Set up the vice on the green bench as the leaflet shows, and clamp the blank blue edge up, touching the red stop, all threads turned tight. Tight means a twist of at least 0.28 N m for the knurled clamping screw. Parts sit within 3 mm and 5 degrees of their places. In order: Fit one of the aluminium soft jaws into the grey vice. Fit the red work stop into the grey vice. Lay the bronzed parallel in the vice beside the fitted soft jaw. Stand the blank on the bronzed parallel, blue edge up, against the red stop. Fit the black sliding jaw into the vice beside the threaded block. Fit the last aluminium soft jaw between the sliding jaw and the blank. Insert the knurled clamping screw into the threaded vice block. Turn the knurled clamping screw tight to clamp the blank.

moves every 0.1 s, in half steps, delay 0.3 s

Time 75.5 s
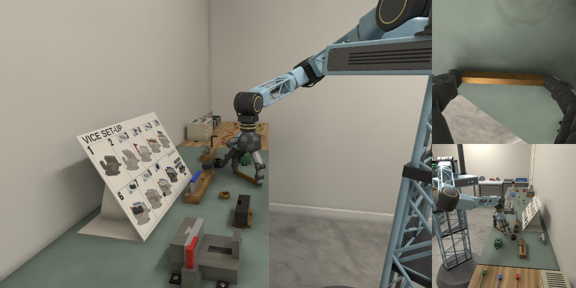C515 R530588480500600500444500583115t500428676i530617663m500566678r470614666e610494560

R479426429500510498500i500492505r500497502e430492482
R476446416500510498500i500492505m500479500e414504469
R473460407500512498500i500492505r500499501e408512461
R472472403500514500500e405518453
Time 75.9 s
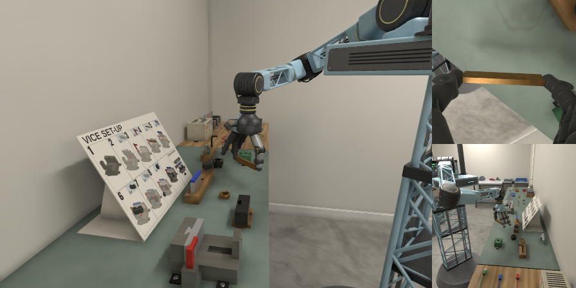C515 R528572472499600500449500586114t500429676i530609669m500567678r470608670e601489559

R473478401500514500500e406520447
R473484399500514500500r500501500e406522439
R473488399500514500500e411522436
R471490398500514502500e414522430
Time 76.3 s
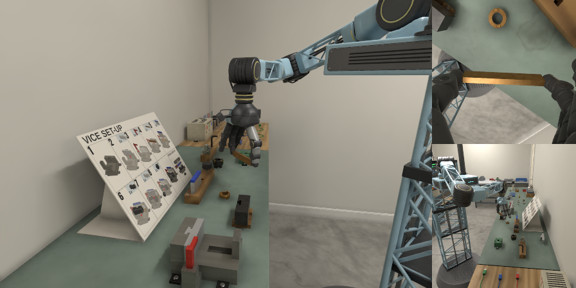C515 R522564452500600501458499591114t500429676i530600674m500567678r470607671e581492549

R471492398500514502500e417520425
R471496397498514500500e419512423
R471496398498516500500e413476426
R471496398500516502500e415470424
